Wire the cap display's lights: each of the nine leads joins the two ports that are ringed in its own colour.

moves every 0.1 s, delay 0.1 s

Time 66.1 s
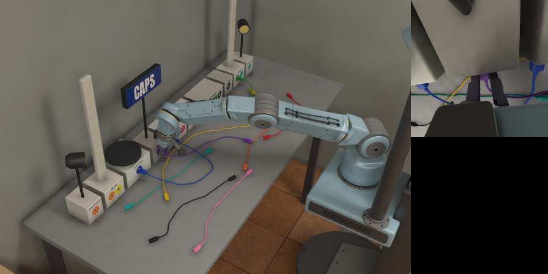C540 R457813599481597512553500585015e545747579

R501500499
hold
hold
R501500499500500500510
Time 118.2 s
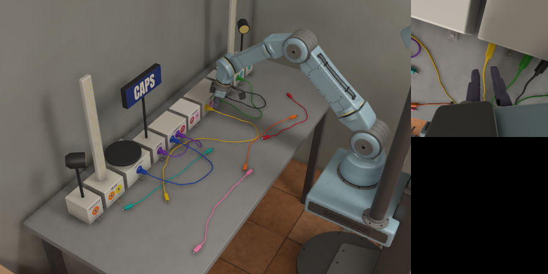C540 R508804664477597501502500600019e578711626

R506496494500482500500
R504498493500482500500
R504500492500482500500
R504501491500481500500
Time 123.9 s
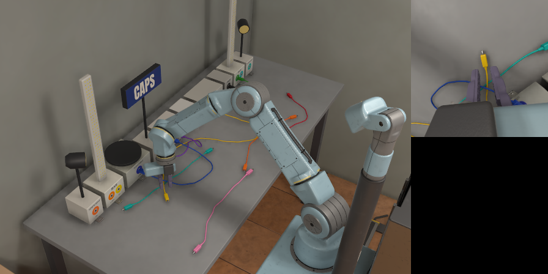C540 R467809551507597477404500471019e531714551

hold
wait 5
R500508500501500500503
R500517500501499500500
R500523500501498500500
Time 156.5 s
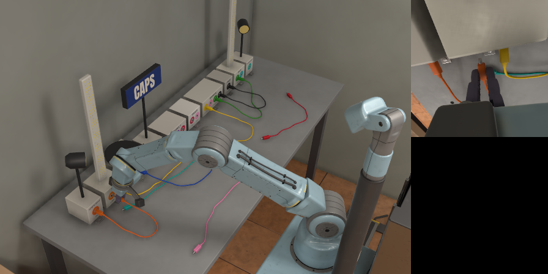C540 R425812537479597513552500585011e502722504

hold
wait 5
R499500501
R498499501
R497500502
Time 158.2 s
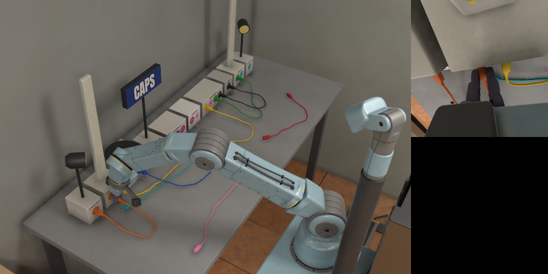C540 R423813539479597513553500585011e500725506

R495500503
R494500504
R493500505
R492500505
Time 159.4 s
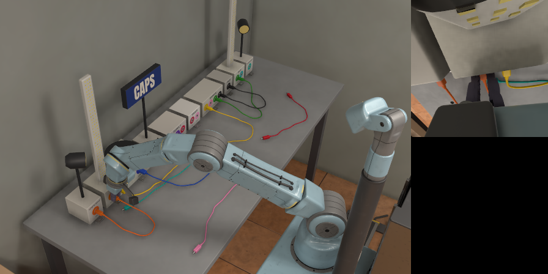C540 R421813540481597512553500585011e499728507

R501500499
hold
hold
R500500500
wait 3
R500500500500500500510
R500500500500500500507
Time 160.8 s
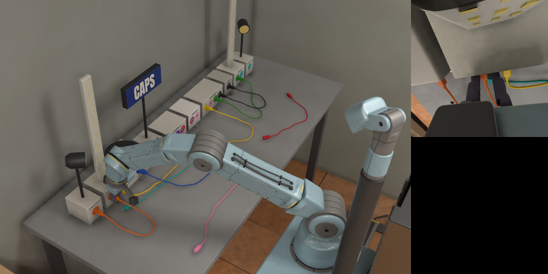C540 R421813540481597512553500585019e499727507

R508485494500505499500
R514481492500510500500
R518483494500514500500
R523487502500517500500
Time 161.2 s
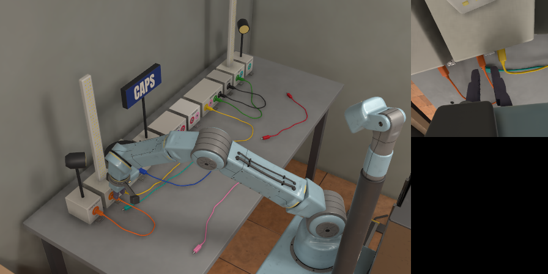C540 R425807538482597514562500578019e502722503

R525492513500518500500
R527497523500519500500
R529500530500519500500
R529502533500519499500
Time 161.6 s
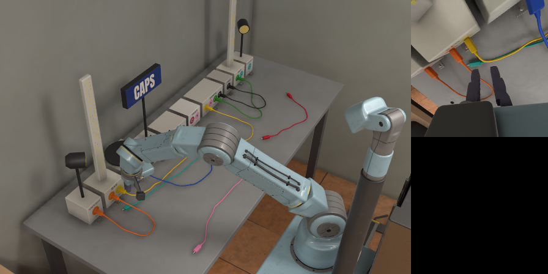C540 R438804546487597519583500555019e507715501

R529502533500519499500
R529502532500519500500
R530502532500518500500
R529502533500518500500
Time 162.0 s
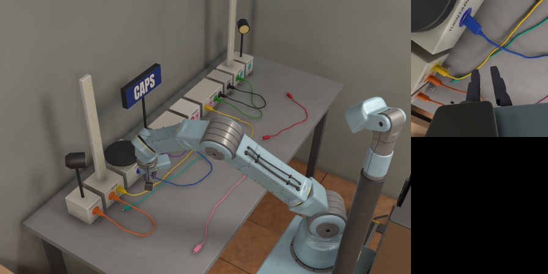C540 R449805558492597522595500532019e508713503

R529502532500519500500
R530502532500519500500
R529502532500518500500
R529502532500518499500
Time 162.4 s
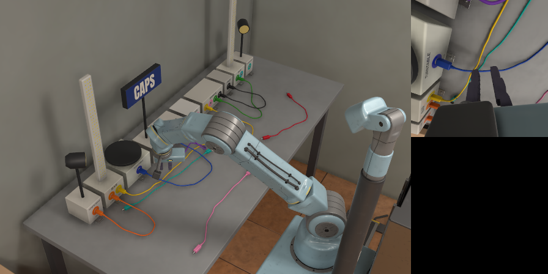C540 R463805573498597523600500504019e510712508

R529502532501519499500
R529502532501519500500
R530501532500519500500
R530501532500519500500
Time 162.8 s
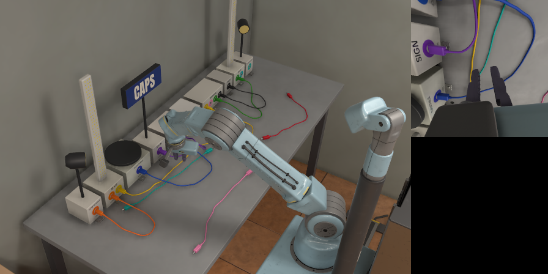C540 R477806588507597523596500473019e510715516

R529502532500518500500
R529503531500518500500
R528504530500519500500
R526506528500518500500
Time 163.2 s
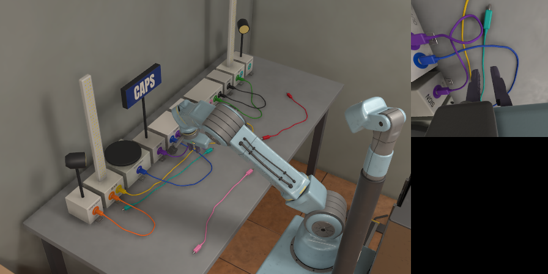C540 R488807600512597521586500450019e510717523

R523506525500517500500e496515517
R520506522500515499500e496515515
R515506517500512500500
R512505512500509500500
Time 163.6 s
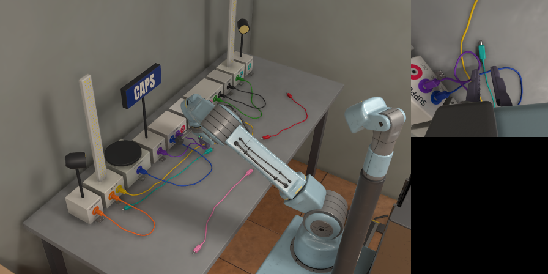C540 R498810611517597517572500430019e509723531

R507503507500506500500
R503502503
hold
hold
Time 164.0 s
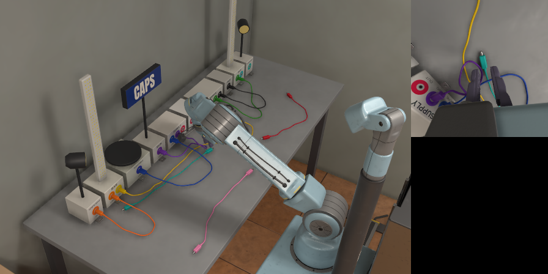C540 R501811613518597516566500425019e509725534

hold
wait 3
R499506500500500500503
R499513500
R499518500500499500500
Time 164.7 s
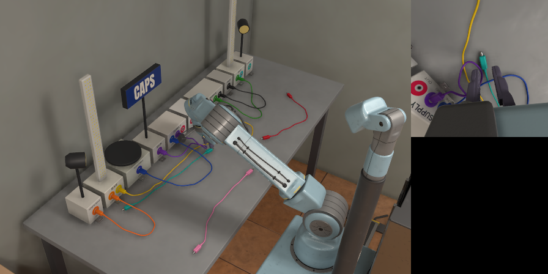C540 R500813613518597516566500425022e509726534

R499519499
R499516499
R499511500
R500505500
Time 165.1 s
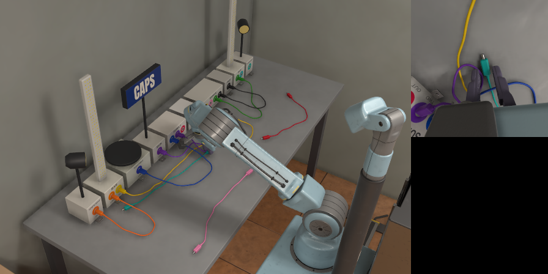C540 R500820613518597516567500426022e507729536

hold
hold
R500501500500499500500
R500500501
hold
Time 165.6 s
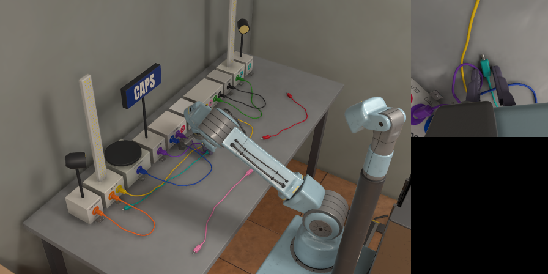C540 R500820613518597516567500426022e507730536

hold
hold
R500500500500500500478
hold
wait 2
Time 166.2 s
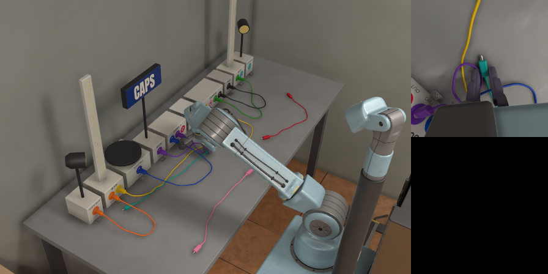C540 R500820613518597516568500426013e507730536

hold
hold
hold
hold
R501492501500498500500
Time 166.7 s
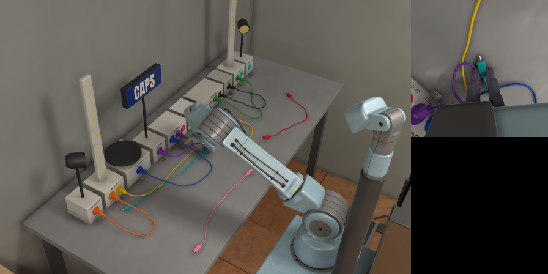C540 R500820613518597516568500426011e507730536

R501485501500496499500
R501486501501491500500
R500493501501486500500
R501496501500483500500
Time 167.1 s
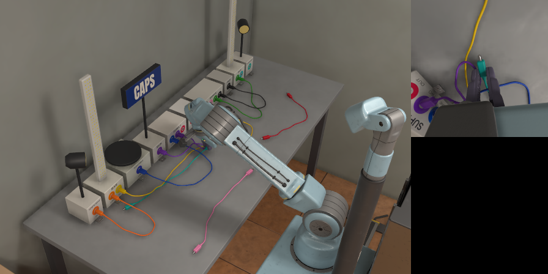C540 R500816614516597519575500434011e510725535

R500496501500481500500
R500496501500481500500
R500496500500482500500
R500496501500482500500
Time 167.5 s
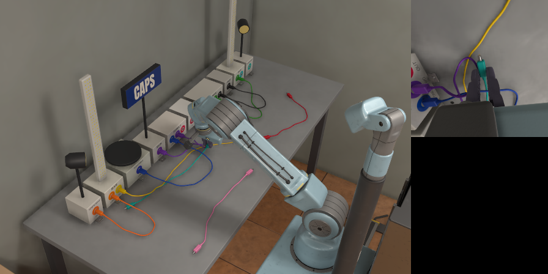C540 R500814614511597522590500457011e515720537

R500496500500481500500
R500496500500481500500
R500496500500482500500
R500496500500481500500
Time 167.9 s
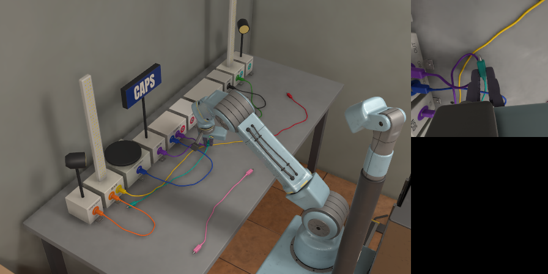C540 R500812614504597524599500484011e520715539

R500496501500481500500
R500496500500482500500
R501497500500482500500
R501496500500481500500
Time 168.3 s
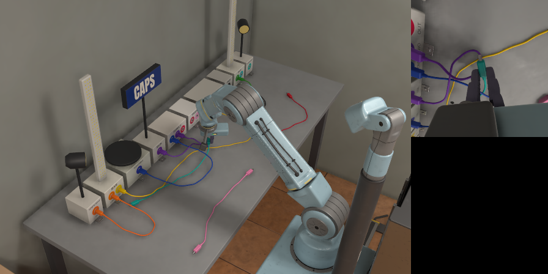C540 R500811614497597524599500512011e527711543

R500496500500481500500
R499496500500482500500
R500496500500482500500
R501496500500481500500
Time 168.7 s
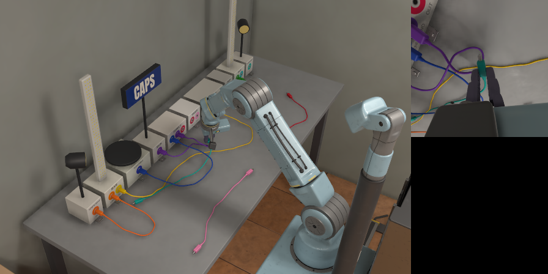C540 R500809614492597522593500537011e532708545

R501496500500482500500
R500496499500482500500
R500496499500482500500
R501497500500481500500
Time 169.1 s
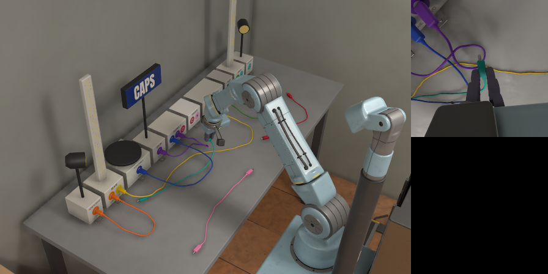C540 R500808614486597519579500561011e539706549

R501497500500482500500
R500497499500485500500
R500497499500488500500
R500498500500492500500
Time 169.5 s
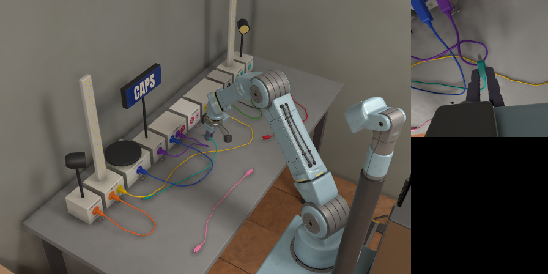C540 R500806614481597514559500581011e546705553

R500499500500495500500
R500500500500497500500
hold
hold
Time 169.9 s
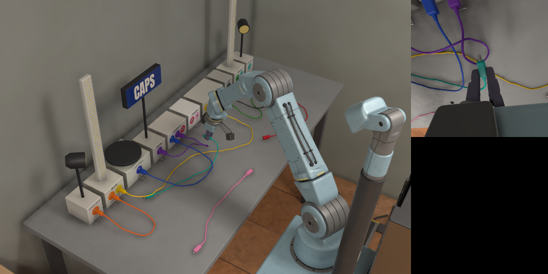C540 R501806614480597512552500585011e547705554

hold
B500499500
B500495500
B500488500
B500479500
